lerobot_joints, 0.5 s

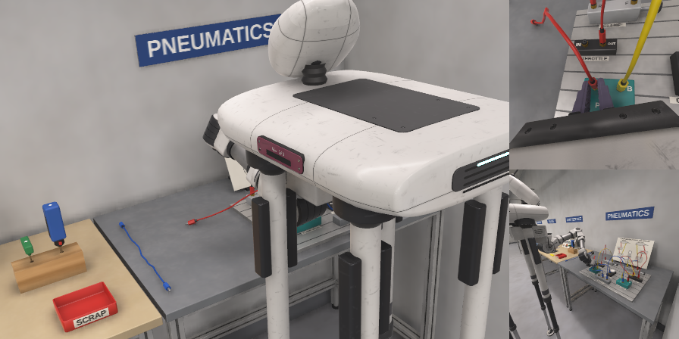R joints -6 105 113 136 123 102 33, 578 -226 71, 70 18 -69, 25 -97 0, 14. Torso joints 678. Base. Camera -717 677 892, 79 -47 -39, -53 -85 -6
{"j1.pos": -6.4, "j2.pos": 105.3, "j3.pos": 113.1, "j4.pos": 136.2, "j5.pos": 122.6, "j6.pos": 101.5, "j7.pos": 33.5, "grip.pos": 13, "t1.pos": 677.9, "forward.pos": 0.0, "left.pos": 0.0, "turn_left.pos": 0.0}

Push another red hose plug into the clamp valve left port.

{"j1.pos": -7.4, "j2.pos": 105.8, "j3.pos": 111.8, "j4.pos": 136.5, "j5.pos": 121.2, "j6.pos": 100.5, "j7.pos": 34.5, "grip.pos": 0, "t1.pos": 677.3, "forward.pos": 0.0, "left.pos": 0.0, "turn_left.pos": 0.0}
